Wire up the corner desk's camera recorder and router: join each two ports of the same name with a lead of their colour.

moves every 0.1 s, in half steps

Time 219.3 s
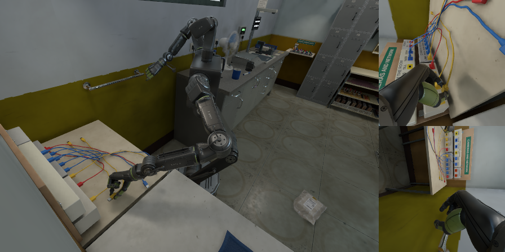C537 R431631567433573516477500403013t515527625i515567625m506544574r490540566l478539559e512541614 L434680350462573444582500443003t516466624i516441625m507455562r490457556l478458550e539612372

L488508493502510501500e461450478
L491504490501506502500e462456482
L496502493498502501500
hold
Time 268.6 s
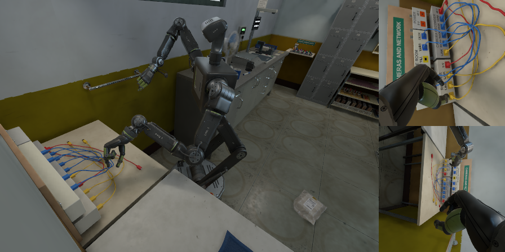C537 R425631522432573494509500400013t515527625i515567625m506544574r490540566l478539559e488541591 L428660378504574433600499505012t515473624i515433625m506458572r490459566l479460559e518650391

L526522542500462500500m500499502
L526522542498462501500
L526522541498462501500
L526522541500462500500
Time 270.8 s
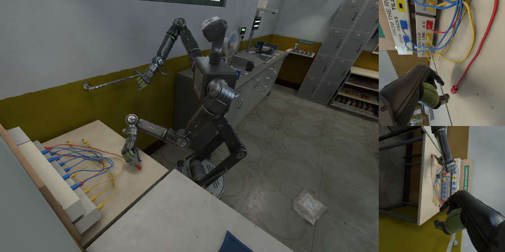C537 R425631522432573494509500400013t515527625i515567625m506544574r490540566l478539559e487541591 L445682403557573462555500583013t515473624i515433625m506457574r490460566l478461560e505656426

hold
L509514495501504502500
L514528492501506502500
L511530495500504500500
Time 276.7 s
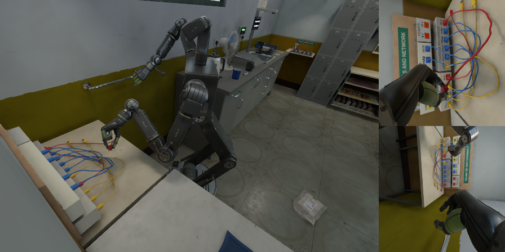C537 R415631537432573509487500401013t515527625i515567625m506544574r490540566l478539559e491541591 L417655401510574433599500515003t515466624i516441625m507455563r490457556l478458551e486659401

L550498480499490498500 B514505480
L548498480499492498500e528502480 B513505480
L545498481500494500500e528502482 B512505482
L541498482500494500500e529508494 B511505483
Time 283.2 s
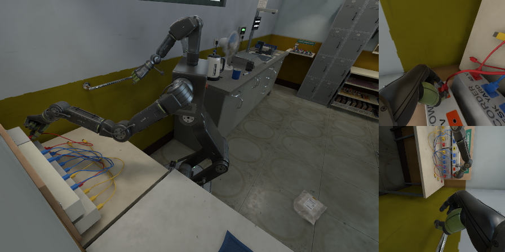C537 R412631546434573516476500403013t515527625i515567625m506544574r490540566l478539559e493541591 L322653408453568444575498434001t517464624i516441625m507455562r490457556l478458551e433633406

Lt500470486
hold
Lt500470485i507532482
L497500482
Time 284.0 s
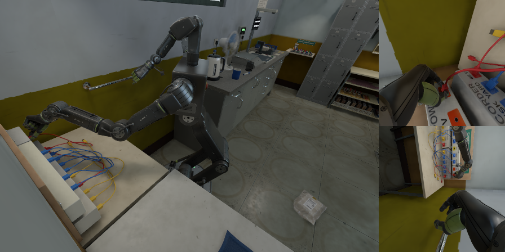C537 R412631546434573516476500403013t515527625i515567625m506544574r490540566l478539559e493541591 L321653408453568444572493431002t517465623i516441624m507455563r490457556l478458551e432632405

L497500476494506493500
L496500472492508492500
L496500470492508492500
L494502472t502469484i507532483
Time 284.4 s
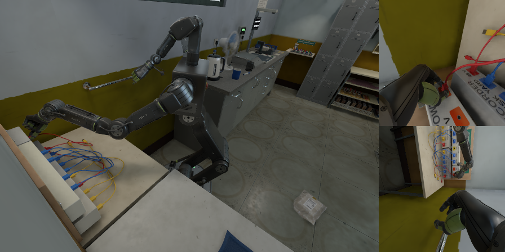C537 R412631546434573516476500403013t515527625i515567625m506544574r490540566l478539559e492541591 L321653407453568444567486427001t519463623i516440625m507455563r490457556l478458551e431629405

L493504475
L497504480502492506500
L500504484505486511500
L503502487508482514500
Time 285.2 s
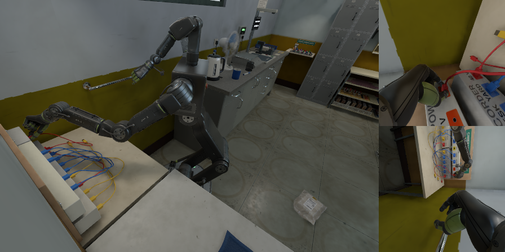C537 R411631546434573516476500403013t515527625i515567625m506544574r490540566l478539559e493541591 L321653408453568444576498435001t517464623i516440625m507455563r490457556l478458551e433633406

hold
Lt505469484
hold
L501500489498498499500
L500500494495498497500
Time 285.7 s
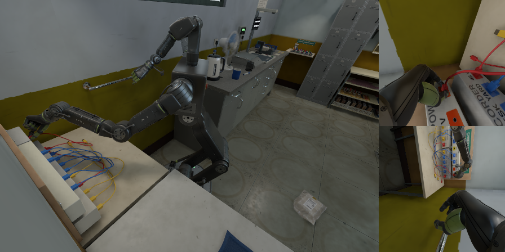C537 R411631546434573516476500403013t515527625i515567625m506544574r490540566l478539559e493541591 L321653408453567443576497435001t517464623i516440625m507455563r490457556l478458551e433633406

L499500490492504494500
L498500484490512488500
L497502480490514486500i506531484
L496502478489512489500
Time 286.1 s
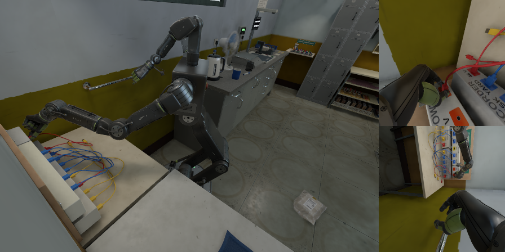C537 R412631546434573516476500403013t515527625i515567625m506544574r490540566l478539559e493541591 L321653407453567443569487429001t520464623i516440625m507455563r490457556l478458551e431630405

L495502476489510489500
L495502474491508490500
L495504476
L494506479
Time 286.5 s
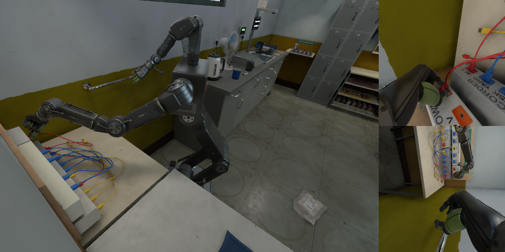C537 R412631546434573516476500403013t515527625i515567625m506544574r490540566l478539559e492541591 L321653407453567443564480425000t522463623i516440625m507455563r490457556l478458551e429626405

L497506482504490507500
L500506485511480516500t498469485i506532483
L501504489514476519500
L504504491514478519500
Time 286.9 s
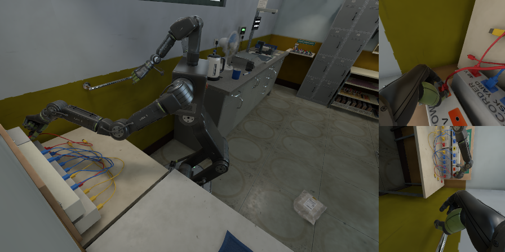C537 R411631546434573516476500403013t515527625i515567625m506544574r490540566l478539559e492541590 L321653407454567443574494433001t518464623i516440625m507455563r490457556l478458551e431631406

L504502491508486512500
hold
Lt504468484
L501500487
Lt504475489i505525489
L500500492t501491497i501509497
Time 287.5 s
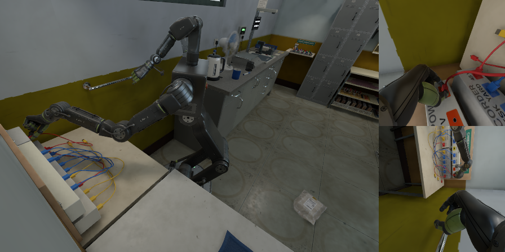C537 R411631546434573516476500403013t515527625i515567625m506544574r490540566l478539559e493541591 L321653408453567442576498436001t517464623i516440625m507455563r490457556l478458551e433633406

L501498496t500501500i500499500
L501498496500498500500t500503500i500497500
L503498497t500504500i500496500
L513490509
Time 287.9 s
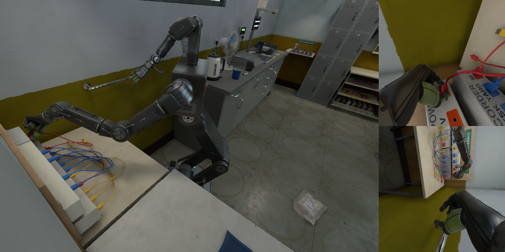C537 R411631545434573516476500403013t515527625i515567625m506544574r490540566l478539559e493541591 L321653407454567442577498436006t517467623i516437625m507455563r490457556l478458551e433633406

L525480524i500498500
L542470538500502500500t500502500m500500501
L558466538500506500500t499503500m500501505r500502504l501502502
L578472511502516499500t499503501m500501506r500501504l501503503e541538470
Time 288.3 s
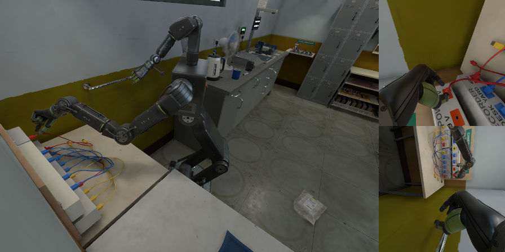C537 R411631546434573516476500403013t515527625i515567625m506544574r490540566l478539559e493541591 L329648415452567443575498434010t517470623i516435625m507456564r490458557l479459552e437638406

L592484480501526498500i499499501m499500506r500502507l500502506
L597492462501530496500t499501501m499500504
L598494456501532496500m500499503r500500503l500500503
L596494457501534498500m500500502r500500502l500500502
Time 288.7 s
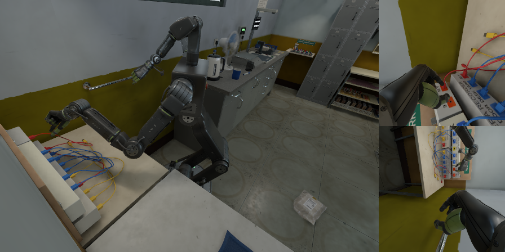C537 R411631545434573516476500403013t515527625i515567625m506544574r490540566l478539559e493541591 L349645409443568455560498420013t516472625i515433626m506456570r490459563l478461557e451645390

L596494457503534497500m500500502r500500502
L598494456503534495500m500500502l500500502e580496423
L596494457501534496500m500500502r500500501l501500501e581490434
L596494457501534496500m500500502e583486439
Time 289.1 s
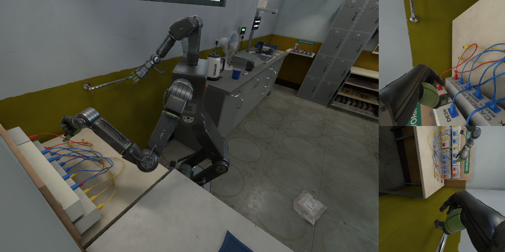C537 R411631545434573516476500403013t515527625i515567625m506544574r490540566l478539559e493541591 L370644400435570472538498407013t516472625i515434626m506456573r490459565l478461559e470645373

L596492457501534496500e583484448
L596492457503532495500e578488461
L594492457503532497500
L590494458501532498500
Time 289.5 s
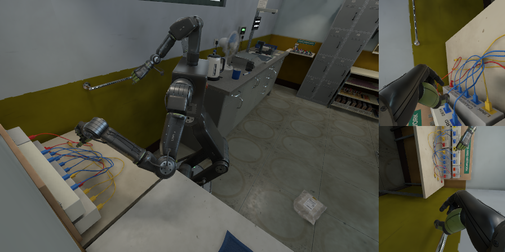C537 R411631545434573516476500403013t515527625i515567625m506544574r490540566l478539559e493541591 L391643391431572490514500401013t516472625i515434626m506456574r490459566l479461559e487643364

L582494460501530498500
L564494470501524498500
L544496477501516498500
L521498488
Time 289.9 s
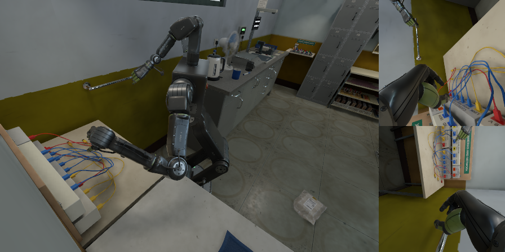C537 R412631545434573516476500403013t515527625i515567625m506544574r490540566l478539559e493541591 L405642385431572503497500400013t516472625i515434626m506456574r490459566l479461559e497642363

L508498498499502498500
hold
L500498500
hold
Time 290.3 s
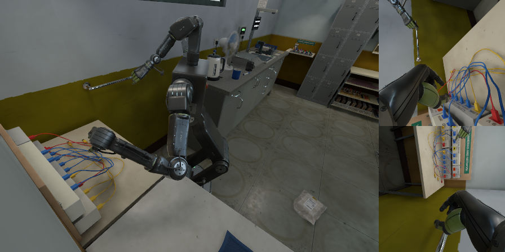C537 R411631545434573516476500403013t515527625i515567625m506544574r490540566l478539559e493541591 L406642385432573503496500400013t516472625i515434626m506456574r490459566l479461559e497642363

B500501504
B499502512
B498503522
B497504531
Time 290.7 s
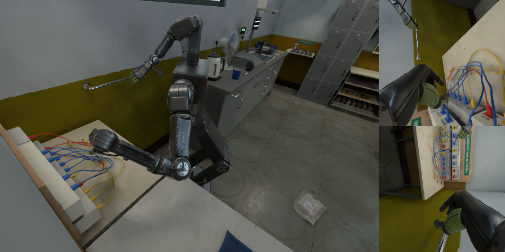C537 R409631541433573514480500402013t515527625i515567625m506544574r490540566l478539559e489541589 L409642380432573501499500400013t516472625i515434626m506456574r490459566l479461559e501642361

B496505539
B496505547
B495506554
B494507560
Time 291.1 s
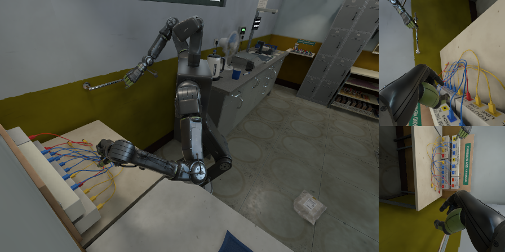C537 R403631523432573504493500400013t515527625i515567625m506544574r490540566l478539559e475541582 L425642363432573491513500401013t516472625i515434626m506456574r490459566l479461559e519642358

B494508566
B494509571
B493509575
B492509577
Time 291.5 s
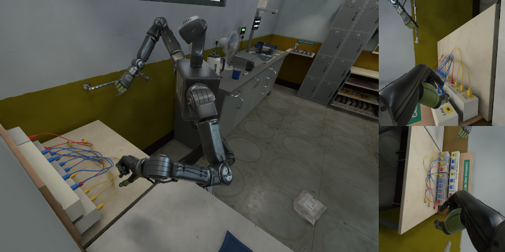C537 R397631494433573490515500401013t515527625i515567625m506544574r490540566l478539559e455541567 L453642343436573477534500406013t516472625i515434626m506456574r490459566l479461559e546642358

B492510579
B493510580
B492510581
B492509579
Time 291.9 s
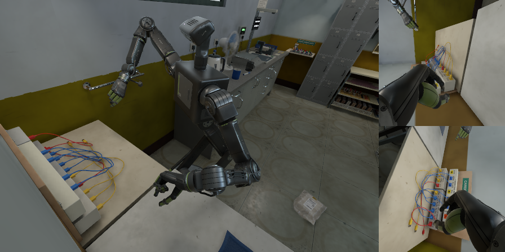C537 R400631460437573474539500408013t515527625i515567625m506544574r490540566l478539559e438541545 L491642327443573462556500417013t516472625i515434626m506456574r490459566l479461559e577642365

B493509577
B493509574
B493509569
B494508564
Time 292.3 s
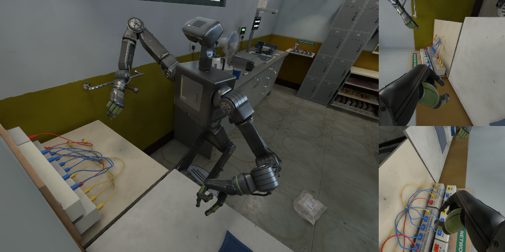C537 R409631430445573460559500419013t515527625i515567625m506544574r490540566l478539559e427541521 L528642321453573450573500432013t516472625i515434626m506456574r490459566l479461559e603642377

B495507559
B495506552
B496505545
B497505537
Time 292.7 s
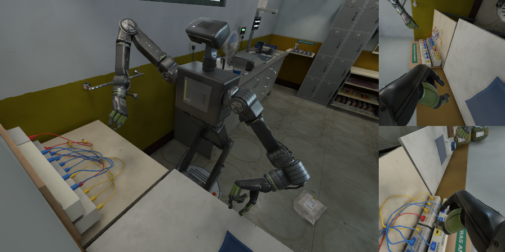C537 R420631410452573452571500430013t515527625i515567625m506544574r490540566l478539559e422541503 L555642323462573443584500445013t516472625i515434626m506456574r490459566l479461559e620642390

B497504528
B498502519
B499501511
hold
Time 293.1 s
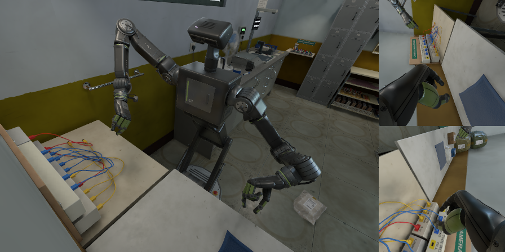C537 R425630403455573448576500435013t515527625i515567625m506544574r490540566l478539559e421541496 L566642324466573441587500451013t516472625i515434626m506456574r490459566l479461559e626642396

hold
hold
hold
hold
